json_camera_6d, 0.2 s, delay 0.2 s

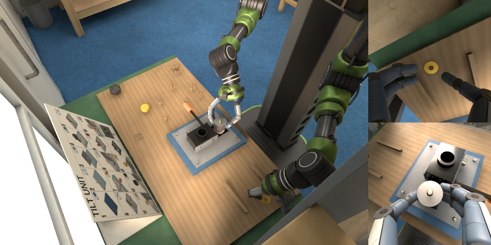R 135 -1 959, -27 90 34, -89 -37 27, 37, tips 0 -27 144, 12 27 146, -12 28 146. L 273 246 849, 3 56 83, -100 5 0, 40, tips 0 29 130, 12 -28 130, -12 -28 130. Base. Camera 886, -4 -55 -83
{"right": {"position": [0.135, -0.001, 0.959], "rotation": [-0.373, 0.229, -0.899, -0.887, -0.373, 0.273], "gripper": 0.037, "thumb": [0.000, -0.027, 0.144], "index": [0.012, 0.027, 0.146], "middle": [-0.012, 0.028, 0.146]}, "left": {"position": [0.273, 0.246, 0.849], "rotation": [0.039, 0.829, -0.557, -0.999, 0.049, 0.002], "gripper": 0.040, "thumb": [0.000, 0.029, 0.130], "index": [0.012, -0.028, 0.130], "middle": [-0.012, -0.028, 0.130]}, "base": [0.000, 0.000, 0.000]}

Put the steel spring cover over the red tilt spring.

{"right": {"position": [0.135, 0.000, 0.961], "rotation": [-0.373, 0.229, -0.899, -0.887, -0.373, 0.273], "gripper": 0.023, "thumb": [0.000, -0.013, 0.141], "index": [0.012, 0.015, 0.143], "middle": [-0.012, 0.014, 0.142]}, "left": {"position": [0.273, 0.246, 0.849], "rotation": [0.039, 0.829, -0.557, -0.999, 0.049, 0.002], "gripper": 0.039, "thumb": [0.000, 0.029, 0.130], "index": [0.012, -0.027, 0.130], "middle": [-0.012, -0.027, 0.130]}, "base": [0.000, 0.000, 0.000]}
